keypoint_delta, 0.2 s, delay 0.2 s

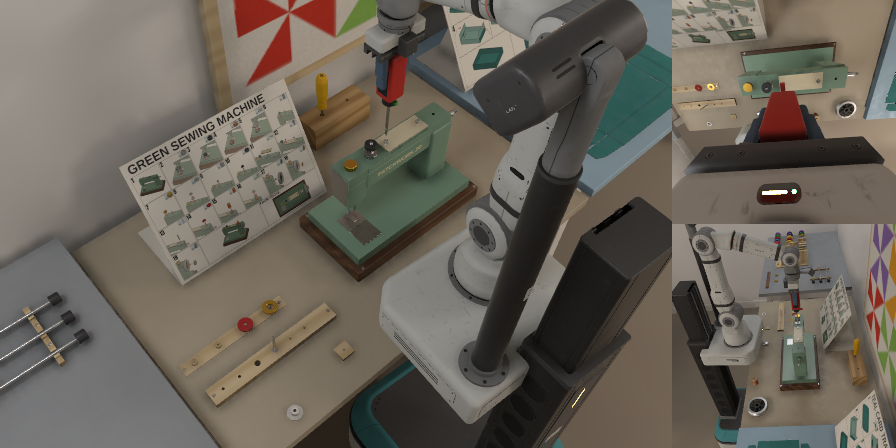R 110 878 1032, 0 100 0, 76 0 65, 42. Base. Camera 2079, 0 79 61, 100 0 0

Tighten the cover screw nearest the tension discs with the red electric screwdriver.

R500508499508499506493499493 B500500500
